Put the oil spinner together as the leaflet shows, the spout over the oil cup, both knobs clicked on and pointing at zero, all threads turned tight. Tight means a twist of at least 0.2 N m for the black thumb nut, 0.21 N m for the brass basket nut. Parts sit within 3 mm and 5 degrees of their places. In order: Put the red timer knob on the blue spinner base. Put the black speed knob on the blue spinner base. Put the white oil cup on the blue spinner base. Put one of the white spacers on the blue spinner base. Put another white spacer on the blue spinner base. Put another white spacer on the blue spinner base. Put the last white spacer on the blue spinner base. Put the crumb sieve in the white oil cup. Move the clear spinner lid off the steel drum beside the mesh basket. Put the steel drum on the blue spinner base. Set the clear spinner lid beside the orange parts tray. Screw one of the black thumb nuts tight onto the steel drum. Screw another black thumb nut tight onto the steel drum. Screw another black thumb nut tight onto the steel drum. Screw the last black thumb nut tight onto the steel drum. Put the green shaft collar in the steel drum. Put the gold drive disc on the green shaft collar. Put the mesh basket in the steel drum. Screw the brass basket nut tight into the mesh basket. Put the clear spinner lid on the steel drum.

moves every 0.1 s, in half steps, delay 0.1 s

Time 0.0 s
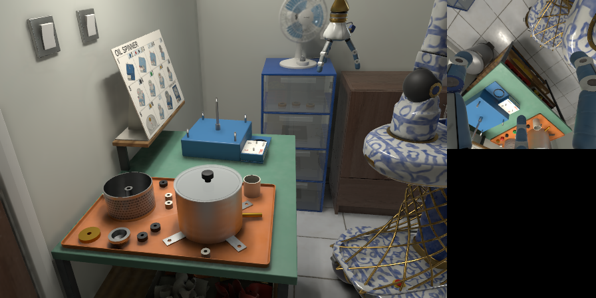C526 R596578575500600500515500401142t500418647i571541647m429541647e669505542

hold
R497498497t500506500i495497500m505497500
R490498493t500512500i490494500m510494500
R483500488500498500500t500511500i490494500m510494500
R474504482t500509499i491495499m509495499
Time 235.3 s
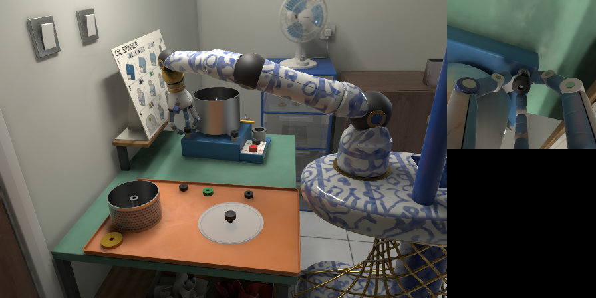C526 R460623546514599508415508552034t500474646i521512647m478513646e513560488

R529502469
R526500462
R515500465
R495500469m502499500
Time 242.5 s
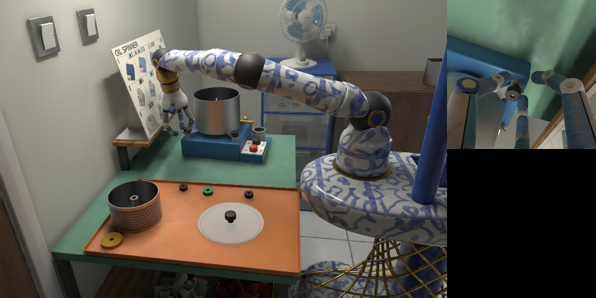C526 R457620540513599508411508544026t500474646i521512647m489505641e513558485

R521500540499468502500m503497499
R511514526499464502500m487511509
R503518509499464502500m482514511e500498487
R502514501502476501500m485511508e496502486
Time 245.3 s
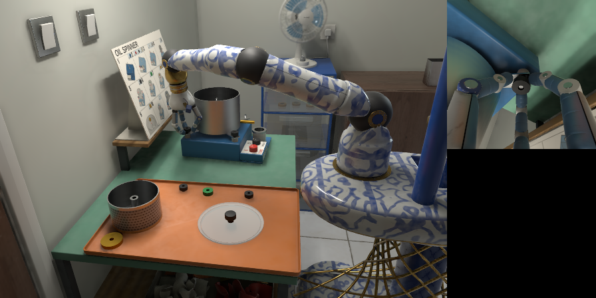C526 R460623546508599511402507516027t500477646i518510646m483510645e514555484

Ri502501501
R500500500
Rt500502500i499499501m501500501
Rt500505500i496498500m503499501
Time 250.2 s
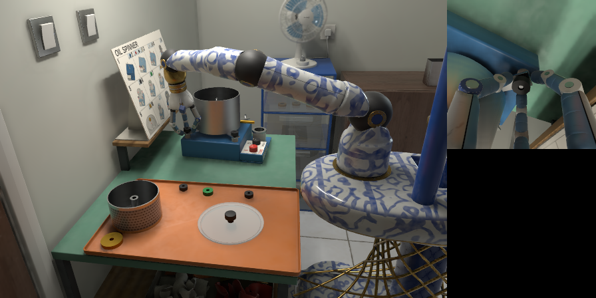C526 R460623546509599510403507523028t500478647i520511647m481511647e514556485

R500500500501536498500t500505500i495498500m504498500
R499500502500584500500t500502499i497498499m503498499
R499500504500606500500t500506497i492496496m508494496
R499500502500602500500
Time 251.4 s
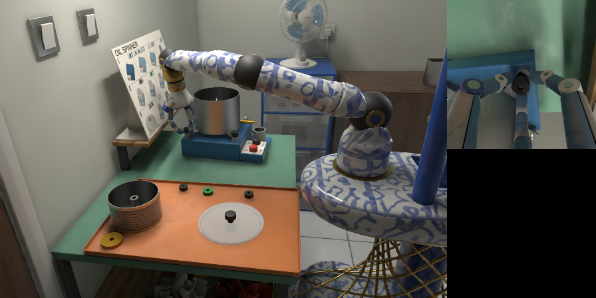C526 R460623547514599501443507582031t500477647i522512647m481512647e513562492

R501500498500456500500i499500500e498496480
R501500498500416500500i498499500m500499500
R503498499500398500500t500501500m501499500
R501498498500404500500t500504500i497498500m503498500e507472464
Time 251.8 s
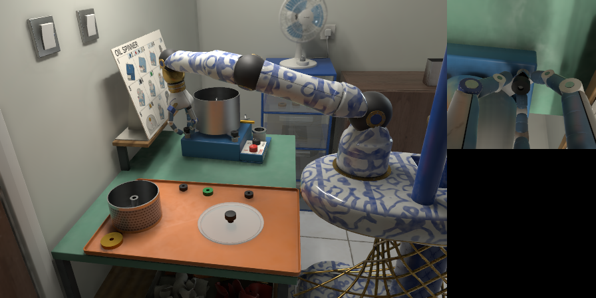C526 R460623546512599506415507553032t500476647i521512647m479512647e513558487

R501498498500436500500t500506500i494497500m505497500
R500498500500478500500t500506500m505497500
R499498502500536500500t500506499i497498499m505497499
R499500502501584498500t500502499i497498499m502499499
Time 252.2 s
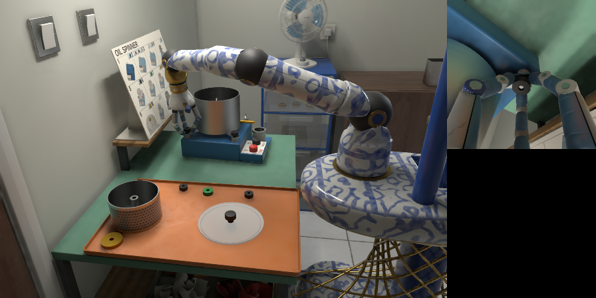C526 R460623546509599510403507522023t500481648i518510648m483510647e513557485

R499502502501606498500t500506497i491496496m506496497
R499500502500602500500m506496497e496530534
R499500502500566500500t500502499i497499499m502499499
Rt500499500i501501500m499501500
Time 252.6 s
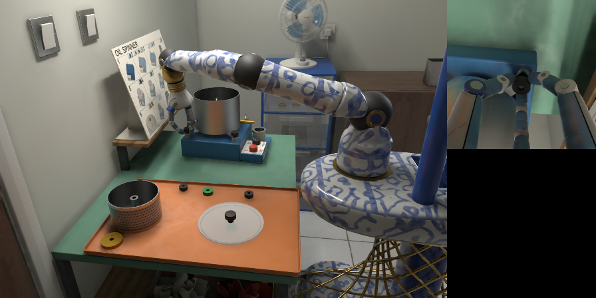C526 R460623546514599502439507579022t500481647i518509647m485509647e512563492

Rt500499500i502502500m498501500
Rt500498500i503502500m498502500
Rt500498500i503502500m497502500
Rt500496500i504503500m496502500
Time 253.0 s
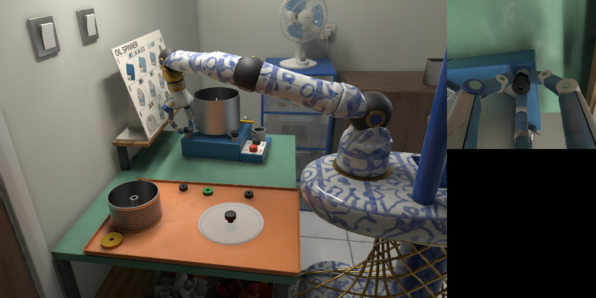C526 R460623547514599501443507582027t500478647i520510647m483510647e512563492

Ri502502500
R500500500500494500500t500499500i500501500
R500500500500456500500t500501499i498500499m500500501
R501498498499416502500i498499499m501500500
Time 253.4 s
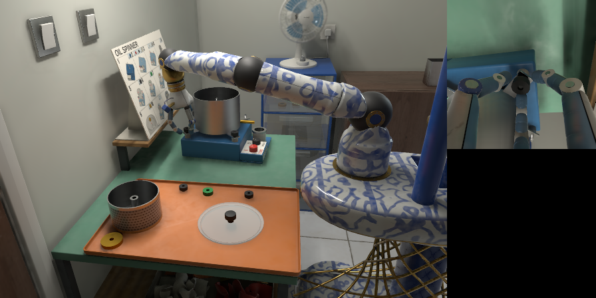C526 R460623547514599502439507579033t500475647i522512647m479512647e512562491

R503498497500398500500
R503498497502404501500t500503500i497498500m503498500e504470461
R501500498500436500500t500505500i495498500m505497500
R500498500500478500500t500505500m505497500
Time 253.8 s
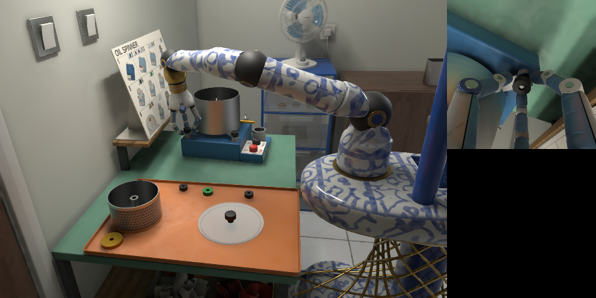C526 R460623546509599510403507523028t500478647i520511647m481511647e514556484

R499500502500536500500t500505500i495498500m505497500
R499500502503584499500t500501499i499499499m502499499
R499500502501606498500t500505498i493497497m506496497
R499500504500602500500i493497496e494530538
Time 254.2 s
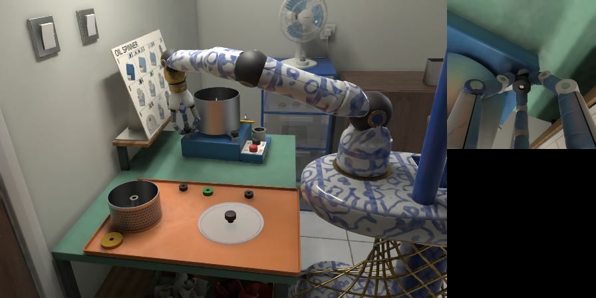C526 R460623546512599507416507554023t500480647i518510647m484510647e513560489

R499500502500566500500t500502500i498499500m502499500
Rt500500501i501501501m499501501
Rt500499500i502502501m498501501
R500502500499500502500t500498499i502502500m497501500
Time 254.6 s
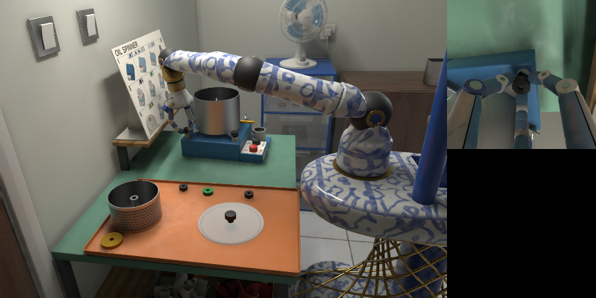C526 R460623546514599502443507582024t500479648i519509648m485510647e512563492

Rt500498499i502502500m496502500
Rt500497500i503502500m495503501
Ri502501500m495503501
R501500503498492499500i501501500m495503501
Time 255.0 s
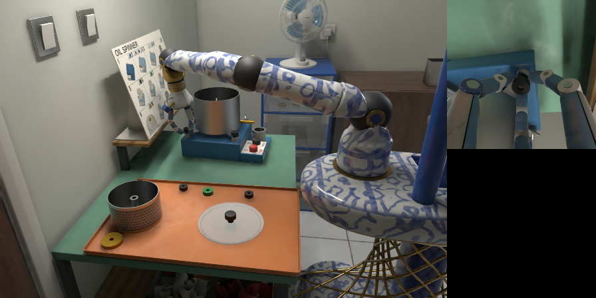C526 R460623546514599502443506582030t500476647i522511648m482511647e512562491

R500500500500456500500
R501500498500416500500m497502501
R501498496500398500500i499500500m498501500
R501498498500404500500t500501499m501499499e505478464
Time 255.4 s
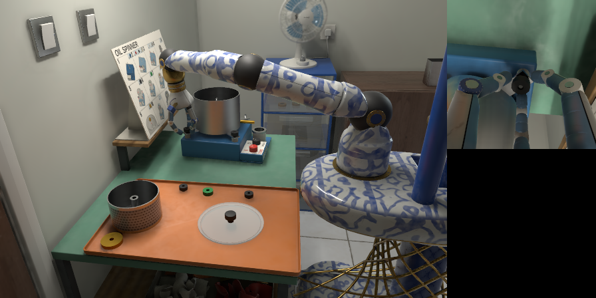C526 R460623546512599506415507553034t500475647i522512648m478513648e513558487

R501500498500440500500i498500499m502498499
R501500498502478501500t500501499
Rt500501500
R500498500501500498500
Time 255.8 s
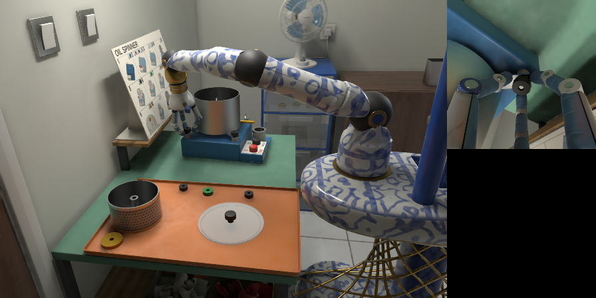C526 R460623546508599510402506519031t500477646i520512647m479512647e513556483

hold
R499500502500500500500
hold
hold
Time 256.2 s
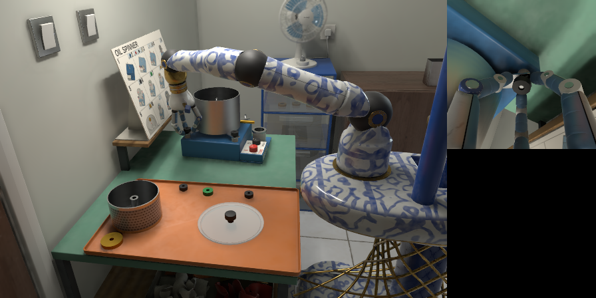C526 R460623546509599511402507519030t500477647i520512647m480512647e513557484

R500500500500496500500t500503500i498498500m503498500
R500500500500502500500t500505500i496497500m505497500
R500500500500540500500t500505500i496497500m505497500
R499500502500582500500t500501500i499500500m506497500
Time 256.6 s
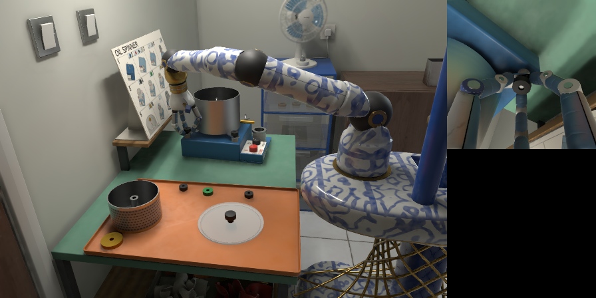C526 R460623546509599510403507522025t500480647i519510647m483510647e513558485

R499500504500604500500t500500499m506497499
R501500504500602500500t500502499i497499499m502498499
R502500501498566499500t500502500i499499500m499499499
R501502498t500501500i501499500m496498500
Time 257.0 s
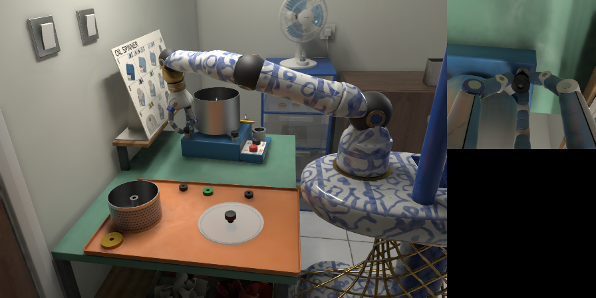C526 R460623547514599502439507579024t500479647i518510647m487513647e513562492

R501502498500504500500t500499500i502500500m496499500
Rt500498500i503501500m496500500
Rt500498500m496501500
Rt500497500i503502500m495502501
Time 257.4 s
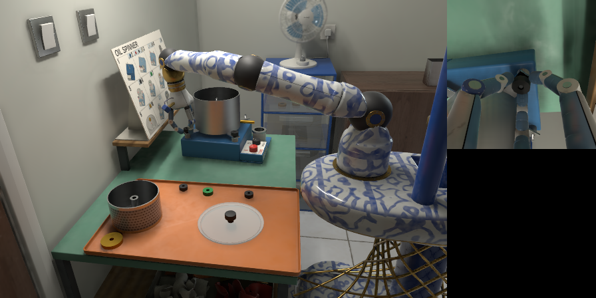C526 R460623546514599502443507582027t500478648i521510647m483510647e513562492

R500500500t500498500i501501500
R500500500500494500500m496502501
R500500500499456502500e497494482
R501500498499416502500
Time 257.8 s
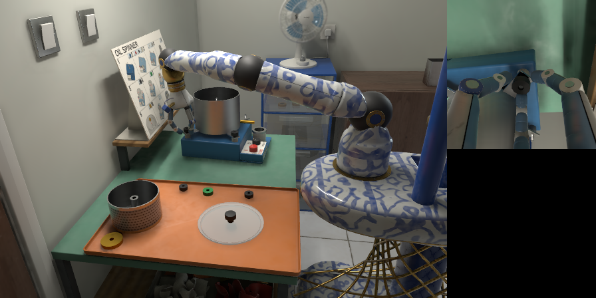C526 R460623547514599502439507579032t500476648i522511647m480512647e512562491

R501500498500398500500m498501500
R501498498500404500500t500505499i496499499m504498499
R501498498500436500500t500508499i494498499m506496499
R501498498502478501500
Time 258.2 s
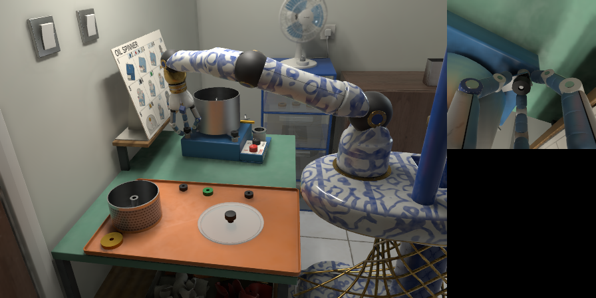C526 R460623546509599509403507523031t500477648i520511647m480512647e514556484

R499498504503536499500t500502499i496498500m505497500e493520508
R498500506501584498500i499499500m501500499
R499502504500606500500t500506498i495498498m506497497
R501500504500604500500t500507498i493498497m505497497
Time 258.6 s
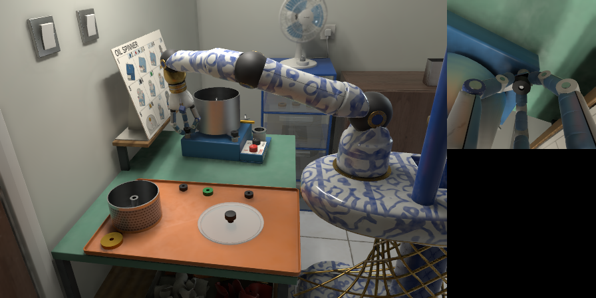C526 R460623546512599507416507554024t500479647i519509647m484510647e513560489

R501500503500568500500t500502500i497500499m501499500
Rt500498500i500501500m498500501
Rt500497500i501502500
Rt500497500i502502500m497501501
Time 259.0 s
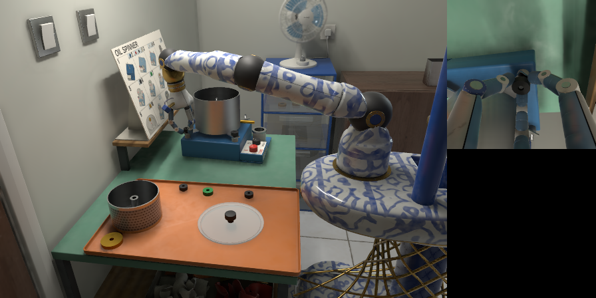C526 R460623546514599502443507582024t500479647i519509647m484510647e513562492

Rt500497500i502502500m496501501
Rm496502501
Rm496502501
R500500500500494500500m496502500
R500500500500456500500e497496482
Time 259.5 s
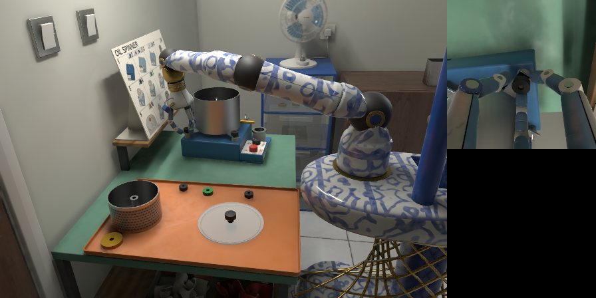C526 R460623547514599502443507582030t500476647i522511647m481511647e513562492

R501500498500416500500m497501500
R501500498500398500500i499500500m499500500
R501498498500404500500t500505500i496499500m503498500
R501498498500436500500t500507499i494498499m505497499
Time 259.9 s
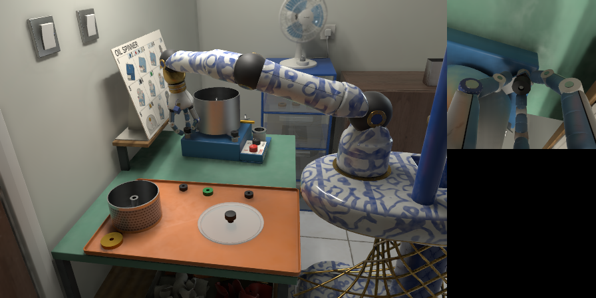C526 R460623547511599509407507536032t500476647i521511647m478512647e513557485

R499498497500478500500t500507499m505497499
R497500501500536500500t500501499i499500500m505498500e493520508
R499500504500584500500m504498500
R499500502500606500500t500504498i496498498m502499499
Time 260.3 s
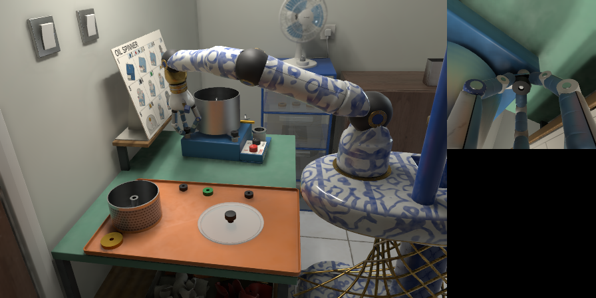C526 R460623546511599509407507537024t500480647i518511647m484510647e513559487

R501500503500602500500t500506498i495497498m502498498
R500500500500564500500t500502500i499499500m500500499
R499500502500524500500t500499500i501500500m499501500
Rt500498500i502501500m498501501
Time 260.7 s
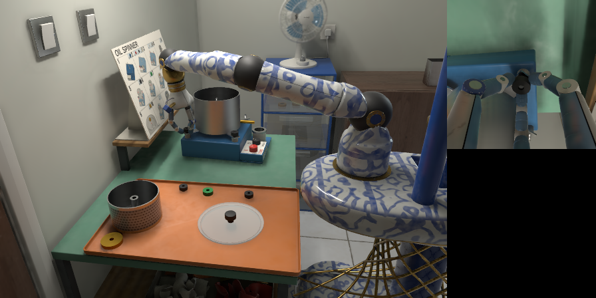C526 R460623546514599502443507582023t500480647i518510647m484510646e513562492

Rt500498500i503502500m497502501
Rt500498500
Rm497502500
hold
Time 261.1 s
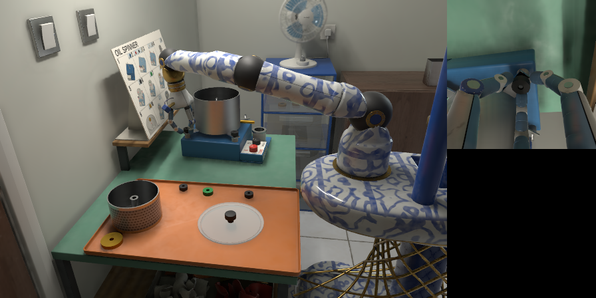C526 R460623547514599502443507582029t500477647i521512647m482511647e513562492

R501500498500494500500
R501500498500456500500i499500500
R501500498500416500500e499484468
R501498498500398500500
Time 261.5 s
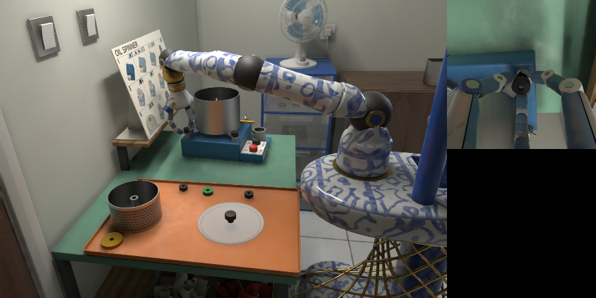C526 R460623547513599504427507568031t500477647i521512647m480512647e513560489

R501498498500404500500t500504500i497498500m502498500
R501498498500436500500t500506500i495497500m504497500
R500498500500478500500t500506500i495497500m504497500
R499500502500536500500t500507499i499499499m504497500e493518508
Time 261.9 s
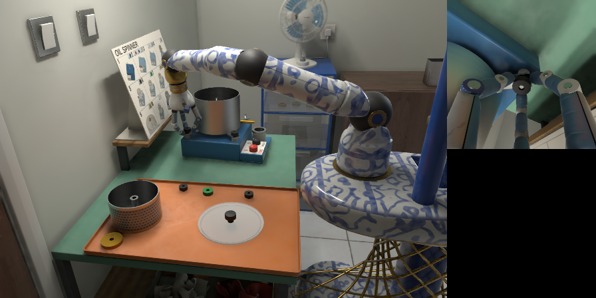C526 R460623546509599510402507518025t500480647i518511647m482510647e514556484

R499500502500584500500t500501499m505497500
R497502501500606500500m505497500
R497502501500604500500i499500500m502499500
R500502500500566500500t500502500m500500499
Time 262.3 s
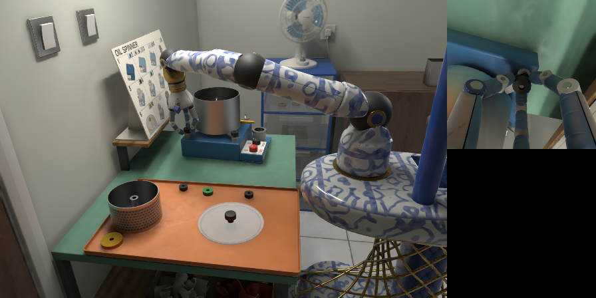C526 R460623547513599504428506569023t500479648i520510647m486509647e512561491

R500502500498526499500t500501500i500500501m498500499
Rt500501500i502501500m497500500
Rt500499500i503501500m496500500
Rt500498500i503502500
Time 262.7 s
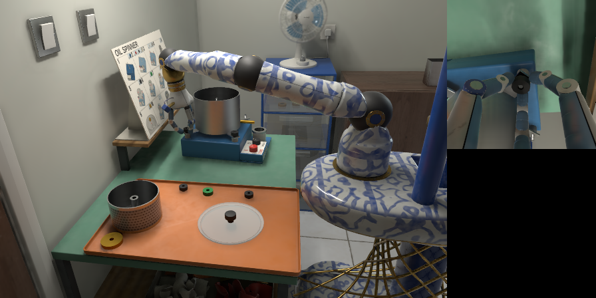C526 R460623547514599501443507582025t500479648i520511647m485510647e513562492

Rt500496500i503502500m494501500
Ri501501500m495502500
Rm495502501
Ri499499500m499501501
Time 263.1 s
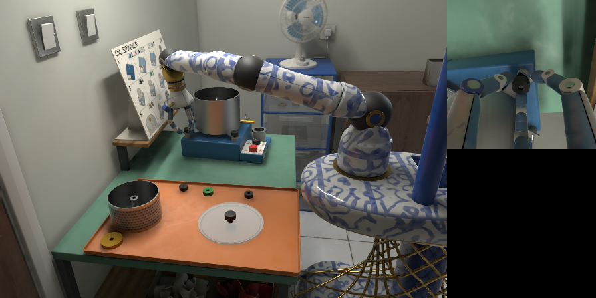C526 R460623547514599501443507582033t500476648i523512647m480512647e513562492

R500500500500492500500
R500500500500456500500m501500500
R501500498500416500500e501486465
R503500497502398501500
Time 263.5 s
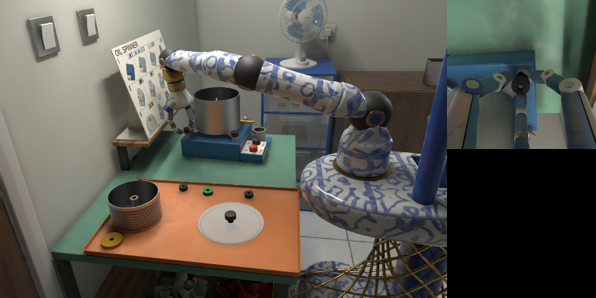C526 R460623547513599504427507568033t500475648i522511647m479512647e512561489

R501498498502404501500t500501499i499500500
R501498498500440500500
Rt500501499i498500499
Rt500501499
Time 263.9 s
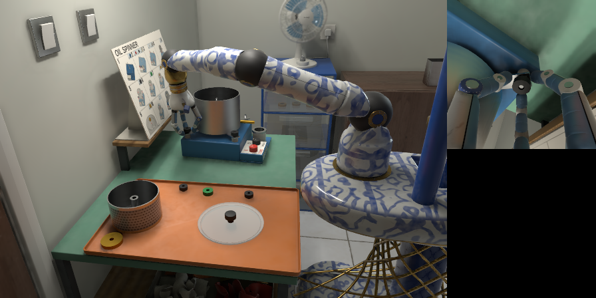C526 R460623546509599510402507520031t500476647i521511647m480512647e513556484

Rm501499500
R502500501500498500500t500498500i502501500m498501500
R502500501500496500500t500496500i503502500
R500498500500494500500t500503500i498499500m503498499
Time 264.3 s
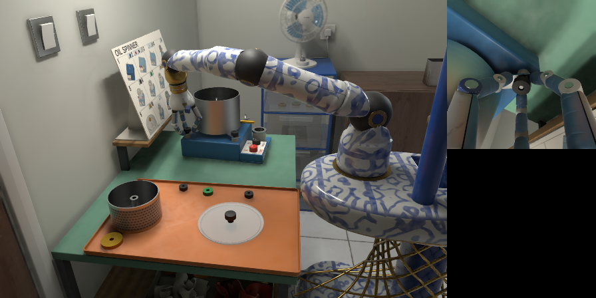C526 R460623546509599510402507519032t500476647i521512647m479512647e514556484

Rt500505500i496498500m505497499
hold
Rt500505500i496497500m504497500
Rt500505500i499500500m504498500
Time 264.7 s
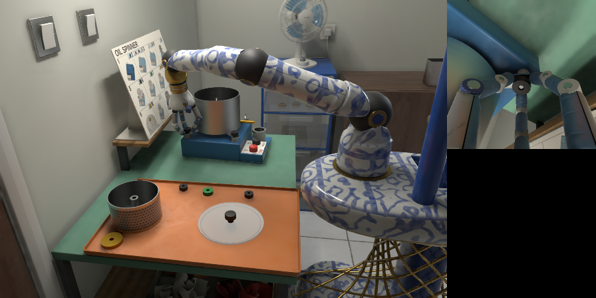C526 R460623546508599510402507516025t500480647i518511647m483510646e514556484

Rt500501500i499499500m501500500
Rt500512494i483490491m515491491
Rt500523486i469482478m528483479
R499500502500504500500t500524486m528483479
R499498502500522500500m527484480
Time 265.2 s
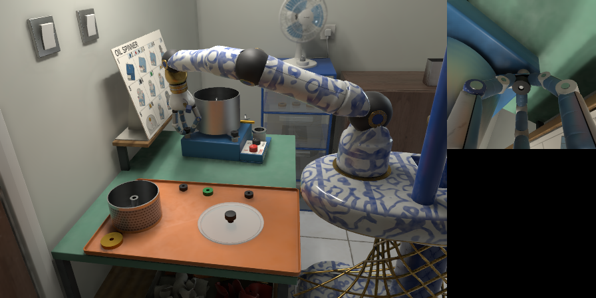C526 R460623546509599510402507517019t500482646i516510646m486509645e514556484

R499498502500542500500
R499498502501552498500t500526484i468481475m529481477e495522515
R499498502501554498500t500528482i465480471m531479473
R499498502502554501500t500531479i463478467m534477469
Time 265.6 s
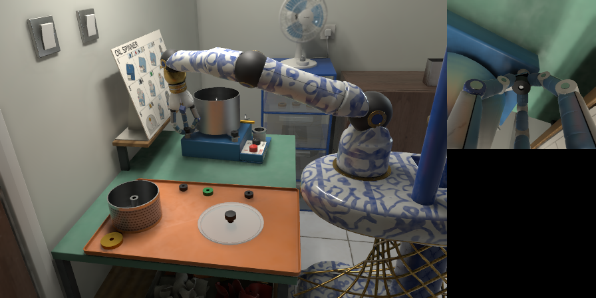C526 R460623546512599507411507545019t500482646i516509646m487509645e513560488

R499498502502556501500
R499498502500556500500
R499498502500552500500
R500498500500532500500
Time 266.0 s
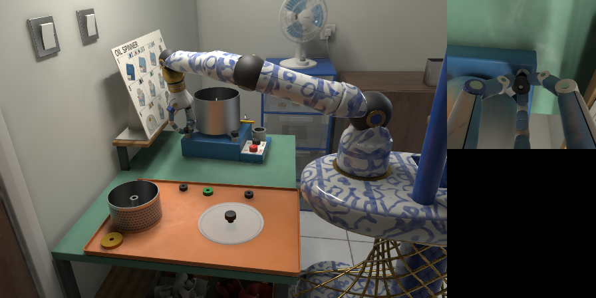C526 R460623547514599502436507576019t500482646i517507646m488510645e512562492

Ri460483467m531476470
hold
hold
R501498498501496498500t500518491i477490487m517486488
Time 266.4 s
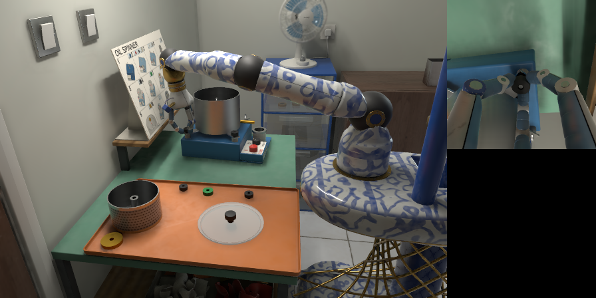C526 R460623547513599501443507582019t500482646i518506646m489510645e513562492

R501498498501490498500t500499500i500499500m501500500
Ri501500500m499500500
R499498497500496500500t500499500i502500500m499501500
R501500498500488500500t500499499i502500499m499501499
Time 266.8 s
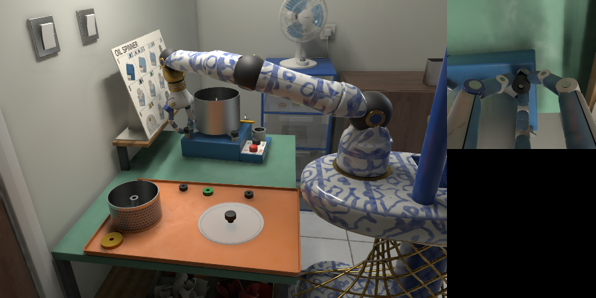C526 R460623547514599502439507579023t500480647i520508647m486511646e513562492

R501500498500472500500t500498499m499501499e498500485
R500500500500444500500t500494500i504504500m493503500
R501500498500422500500i504505501m491502501
R501498498500416500500i502504501m493501501
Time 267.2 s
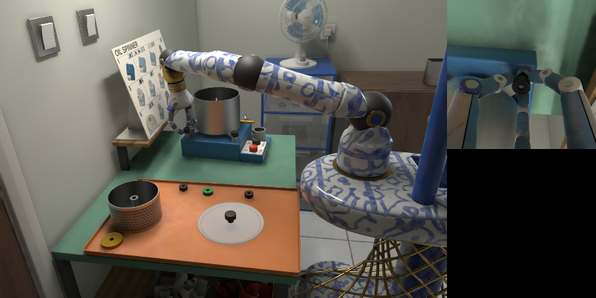C526 R460623547512599505419507558031t500475646i523510646m482513645e513560488

R501498498502422501500t500503500i497501500m500498501
R500498500502450501500t500505500i495499500
Rm503498500e499500489
Rt500505500i496498500m504497500
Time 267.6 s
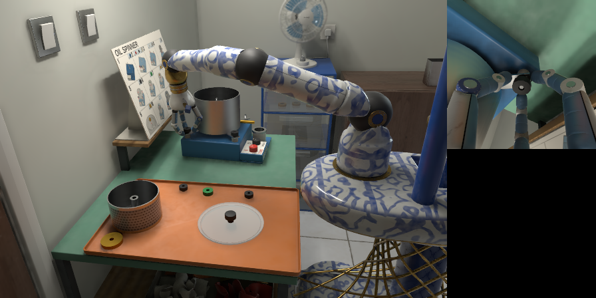C526 R460623546508599511401506516030t500477646i521512647m480512647e514556484

Rt500505500i496498500m504497500
Rt500505500i496498500m504497500
Rt500499500i499500500m505497500
Rt500502499i498499499m502499499
